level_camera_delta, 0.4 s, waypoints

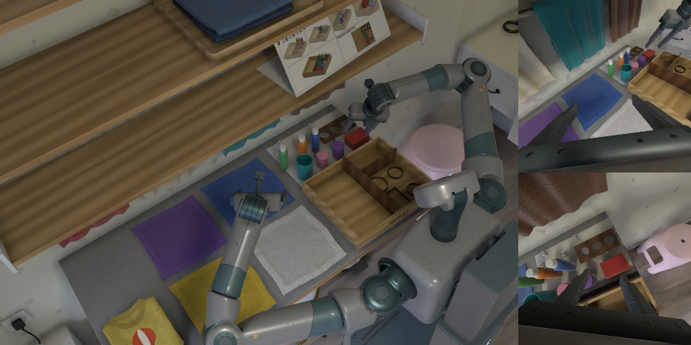R 226 1473 1364, -22 92 32, 97 22 4, 72. L -105 1358 1013, 4 70 72, 100 0 -6, 128. Base. Camera 1588, -7 78 63, 100 8 0

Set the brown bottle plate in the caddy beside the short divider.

R478512533503470489508 L500500500
